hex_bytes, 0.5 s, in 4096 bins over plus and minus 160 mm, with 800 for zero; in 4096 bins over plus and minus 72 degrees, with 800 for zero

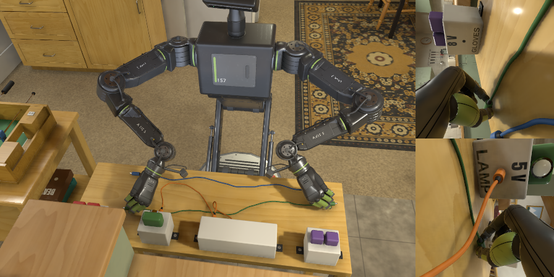R -321 1034 685, -71 70 -6, 3 -6 -100, 2, tips 13 35 125, 15 60 127, 6 44 74, -10 41 66, -21 39 60. L 328 1035 676, 72 70 -4, 0 7 100, 2, tips 12 -35 125, 15 -61 127, 6 -44 74, -10 -40 66, -21 -39 59. Base. Camera 1047, -5 72 69, 100 6 0

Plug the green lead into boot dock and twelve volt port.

7E98087E37F98057F0FFF8188977CF8277707C08028077C28017FF7B880B80D7C47DB8007DE8147FE817FFF8107697B58278A17BF8017FD7B28028017B88127FF7C8800800800
